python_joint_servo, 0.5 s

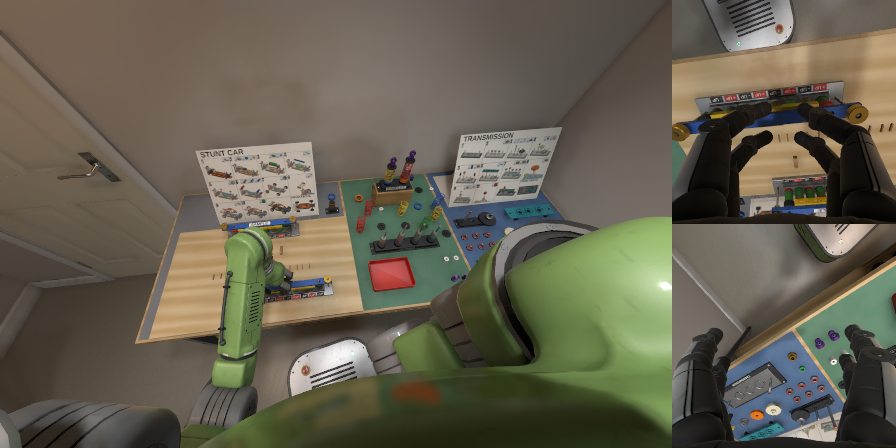R joints 85 -25 75 68 107 163 -25, 111 -566 178, 0 0 -100, 68 73 0, 126, tips 18 -74 147, 18 74 147, -18 74 147, -18 -74 147. L joints -21 -32 54 95 109 160 22, 359 90 123, 0 0 -100, 31 95 0, 27, tips 19 21 147, 18 -21 147, -18 -21 146, -18 20 146. Torso joints 785. Base. Camera 98 -22 799, 52 -16 -84, -29 -96 0
right.servo_j([1.488, -0.433, 1.309, 1.182, 1.863, 2.844, -0.445])
right.gripper.move(0.126)
right.move_thumb(0.018, -0.074, 0.147)
right.move_index(0.018, 0.074, 0.147)
right.move_middle(-0.018, 0.074, 0.147)
right.move_ring(-0.018, -0.074, 0.147)
left.servo_j([-0.362, -0.550, 0.939, 1.660, 1.908, 2.797, 0.379])
left.gripper.move(0.027)
left.move_thumb(0.019, 0.021, 0.147)
left.move_index(0.018, -0.021, 0.147)
left.move_middle(-0.018, -0.021, 0.146)
left.move_ring(-0.018, 0.020, 0.146)
torso.move(0.785)
base.move(0.000, 0.000, 0.000)

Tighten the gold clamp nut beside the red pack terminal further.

right.servo_j([1.487, -0.433, 1.308, 1.182, 1.863, 2.844, -0.444])
left.servo_j([-0.223, -0.531, 0.888, 1.706, 1.830, 2.886, 1.128])
left.move_ring(-0.018, 0.021, 0.146)
